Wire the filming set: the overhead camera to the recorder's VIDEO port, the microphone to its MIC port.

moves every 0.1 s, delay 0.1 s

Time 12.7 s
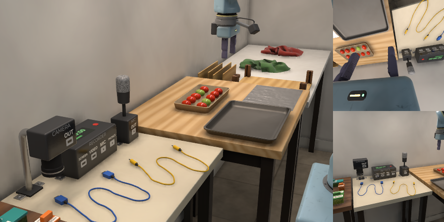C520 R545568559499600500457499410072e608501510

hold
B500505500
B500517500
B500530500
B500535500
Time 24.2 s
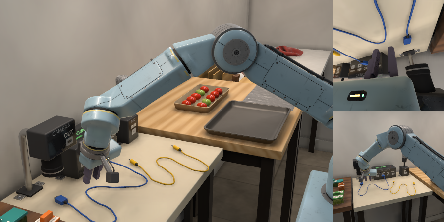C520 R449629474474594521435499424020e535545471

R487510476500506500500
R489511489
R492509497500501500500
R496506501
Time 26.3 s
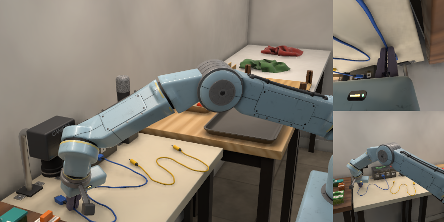C520 R440641467477594524426499433003e527563464

R499501500500500500500
hold
hold
R505500496
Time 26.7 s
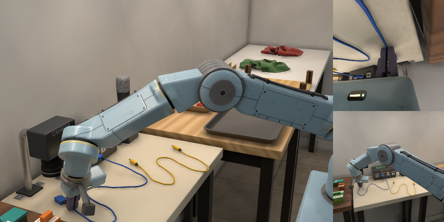C520 R440641466477594524426499432003e527563464

R510500492
R515500487
R517500486
R515499488
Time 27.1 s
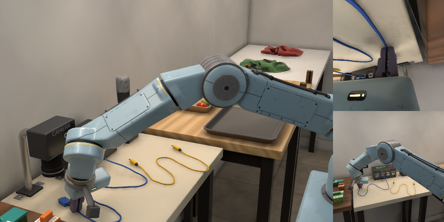C520 R445641463476594524426499432002e530557461

R510499492
R505500497
R503500498
hold
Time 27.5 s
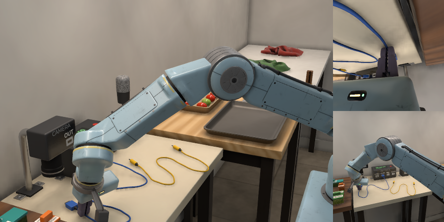C520 R449641460477594524426499432002e531554459

R500500499500500500515
hold
R500500500
hold
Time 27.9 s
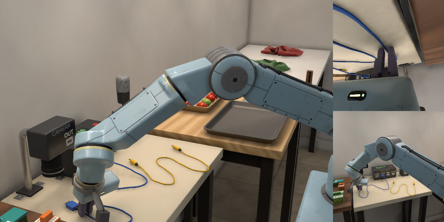C520 R449641459477594524426499432018e531554459

hold
hold
R498493501500499500505
R494485502500497500514
